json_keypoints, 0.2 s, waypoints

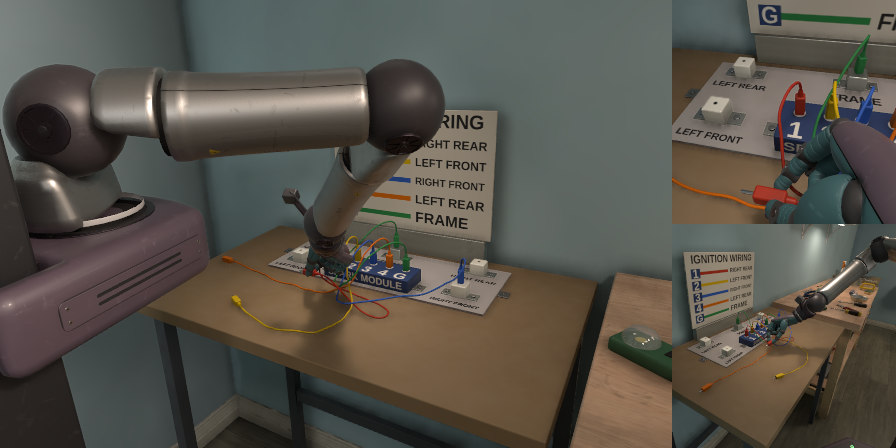R 556 4 60, 9 58 -81, 98 -20 -4, 0, tips 15 39 124, 16 62 125, 6 44 64, -10 41 57, -21 40 52. Base. Camera -294 -489 503, 84 43 -33, 44 -90 -5
{"arm": {"points": [544.5, -66.5, 156.4, 545.8, 5.7, 60.0, 565.3, 1.6, 59.3], "thumb": [15.2, 39.4, 124.3], "index": [16.0, 62.2, 125.5], "middle": [6.5, 43.7, 63.6], "ring": [-9.6, 40.8, 57.1], "little": [-21.4, 40.3, 52.1]}, "base": [0.0, 0.0, 0.000]}

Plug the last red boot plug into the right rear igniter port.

{"arm": {"points": [570.5, -76.8, 212.3, 563.9, -21.1, 105.7, 583.9, -23.4, 105.2], "thumb": [17.1, 54.2, 119.2], "index": [18.3, 47.1, 120.4], "middle": [6.5, 44.7, 62.4], "ring": [-9.6, 41.7, 56.5], "little": [-21.4, 41.3, 51.2]}}
